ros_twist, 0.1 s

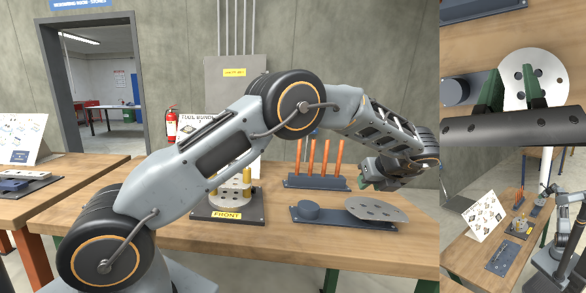R 589 -366 124, 62 24 -75, 36 -93 -1, 29. Base. Camera -77 -261 392, 83 49 -28, 50 -86 -1

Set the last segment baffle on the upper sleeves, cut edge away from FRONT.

twist: {linear: {x: 0.028, y: -0.047, z: -0.032}, angular: {x: 0.00, y: 0.00, z: 0.00}}
gripper: {position: 0.029}
cmd_vel: {linear: {x: 0.000, y: 0.000}, angular: {z: 0.00}}
